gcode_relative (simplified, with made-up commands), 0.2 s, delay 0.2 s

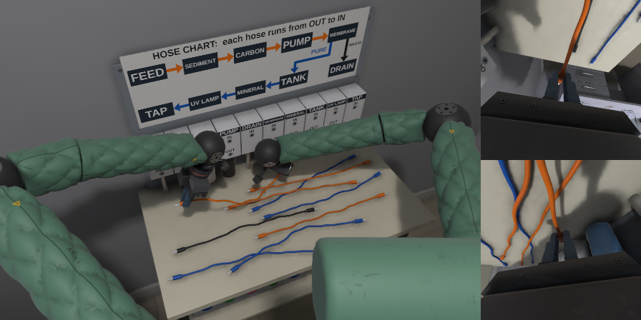R 816 -163 825, 33 -38 -87, 76 66 0, 12. L 672 199 963, -1 42 -91, -100 -3 -1, 12. Camera -41 217 1827, 68 -18 -71, -28 -96 -3

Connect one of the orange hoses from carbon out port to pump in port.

T1 G91 G1 X-1.7 Y13.6 Z13.3 A0.0 B0.0 C4.4 S0.3
T2 G91 G1 X9.6 Y-1.5 Z-4.0 A0.3 B-0.3 C-7.9 S0.3
